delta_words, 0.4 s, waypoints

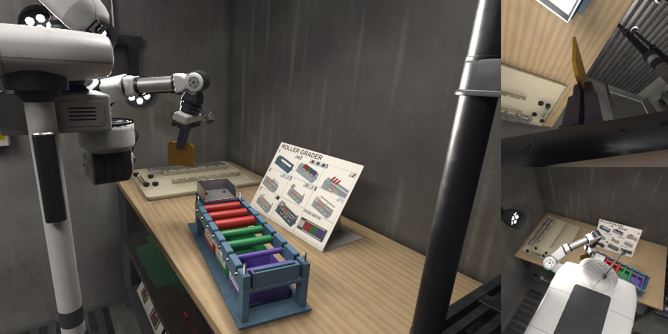R -228 227 1066, -28 95 12, -33 2 -95, 3. Base. Camera 516, 1 27 96, 100 -4 0

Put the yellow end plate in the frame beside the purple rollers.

R right 85 down 9 near 128 tipnear 1 ccw 11 close 3 B500500500
